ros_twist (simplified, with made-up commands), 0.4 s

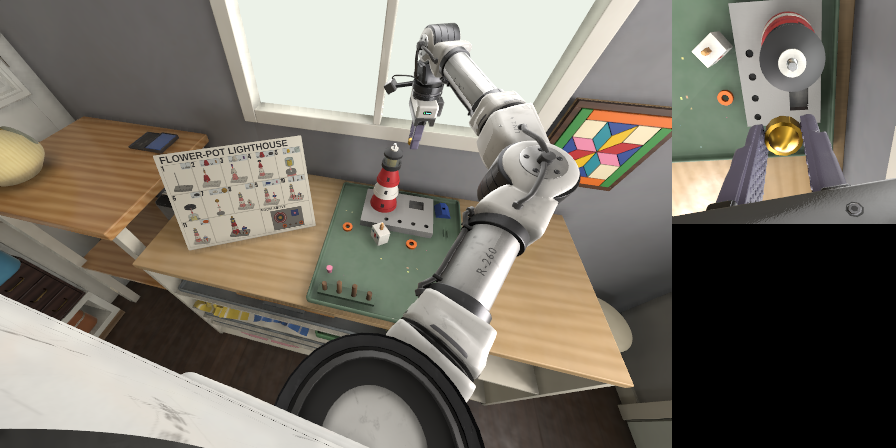R 889 20 303, 0 -1 -100, 97 25 0, 27. Base. Camera 242 24 697, 60 20 -78, 32 -95 0

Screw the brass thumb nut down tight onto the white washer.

twist: {linear: {x: 0.018, y: 0.069, z: 0.020}, angular: {x: 0.01, y: -0.01, z: 0.03}}
gripper: {position: 0.000}
cmd_vel: {linear: {x: 0.000, y: 0.000}, angular: {z: 0.000}}
